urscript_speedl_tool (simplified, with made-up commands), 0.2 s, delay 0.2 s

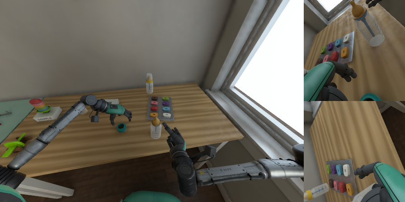R 85 425 273, -39 -4 92, 53 81 26, 96, tips 15 -12 123, 24 106 124, 6 107 126, -10 40 66, -22 39 60. L -183 497 365, 1 100 0, -93 1 -37, 80, tips 15 1 125, 24 -94 126, 6 -94 125, -10 -40 66, -22 -39 60. Base. Head 4 38. Camera 573, 0 67 74, 100 1 0

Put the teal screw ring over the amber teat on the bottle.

right: speedl(in_tool([-0.046, 0.053, -0.011, 0.65, -0.43, -0.99]), a=5)
right: rq_move(0)
right: set_thumb([0.000, 0.000, 0.000])
right: set_index([0.000, 0.000, 0.000])
right: set_middle([0.000, 0.000, 0.000])
right: set_ring([0.000, 0.000, 0.000])
right: set_little([0.000, 0.000, 0.000])
left: speedl(in_tool([0.000, 0.000, 0.000, 0.00, 0.00, 0.00]), a=5)
left: rq_move(43)
left: set_thumb([0.000, 0.000, 0.000])
left: set_index([0.000, 0.000, 0.000])
left: set_middle([0.000, 0.000, 0.000])
left: set_ring([0.000, 0.000, 0.000])
left: set_little([0.000, 0.000, 0.000])
set_base([0.000, 0.000, 0.00])
set_head([0.00, 0.00])
